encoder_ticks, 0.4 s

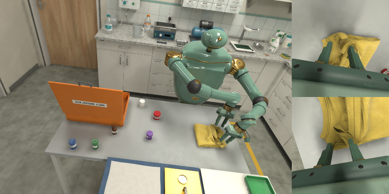R joints 94 -20 -103 77 -144 112 58, 418 132 55, 28 -19 -94, 5 -98 22, 41. L joints 72 30 -63 83 109 -102 -99, 559 126 52, 0 -31 -95, 7 -95 31, 41. Torso joints 270. Base. Camera 1334 -447 941, -79 3 -62, -4 99 11
3122,1825,874,2925,405,3320,2710,41,2866,2393,1329,2997,3286,884,926,41,270,0,0,2048

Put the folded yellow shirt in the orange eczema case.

3114,1848,917,2959,390,3284,2748,41,2914,2395,1285,3008,3304,812,994,41,270,0,0,2048
